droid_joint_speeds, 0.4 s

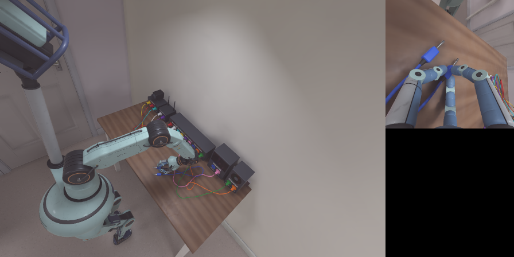R joints 21 56 82 19 83 -108, 367 -83 818, -56 52 -64, 38 85 36, 12, tips 0 -14 147, 10 6 145, -13 9 147. Torso joints 269. Base. Camera -31 -554 1889, 56 41 -72, 72 -67 18

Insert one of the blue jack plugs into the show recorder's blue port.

[0.00, 0.00, 0.00, 0.00, 0.00, 0.00, 1.00, 0.000, 0.022, -0.012, -0.020, -0.011, -0.011, 0.027, -0.018, -0.019, 0.000, 0.000, 0.000, 0.000]
